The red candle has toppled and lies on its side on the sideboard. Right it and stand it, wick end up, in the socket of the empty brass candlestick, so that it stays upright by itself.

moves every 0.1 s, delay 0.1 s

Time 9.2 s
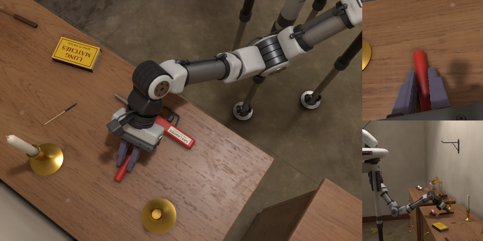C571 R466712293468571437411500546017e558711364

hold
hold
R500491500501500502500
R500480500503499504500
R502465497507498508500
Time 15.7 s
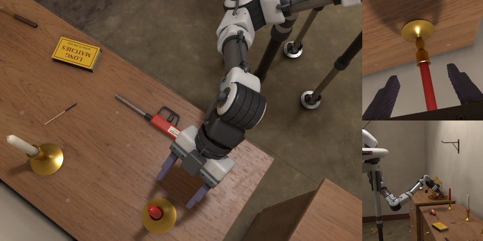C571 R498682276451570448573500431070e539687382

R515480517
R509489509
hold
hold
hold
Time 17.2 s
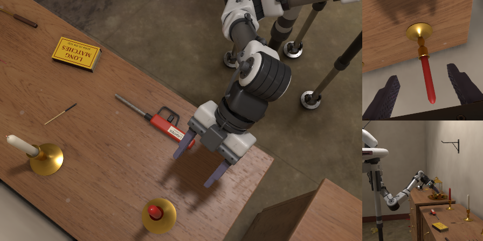C571 R505673283452571449573500431070e539686386

hold
hold
hold
hold
hold
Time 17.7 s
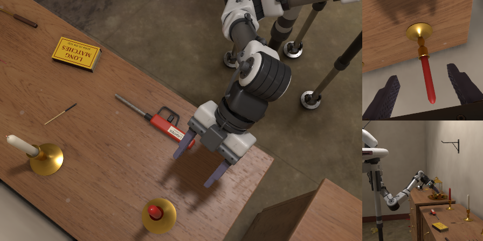C571 R505673283452571449573500431070e539686386

done
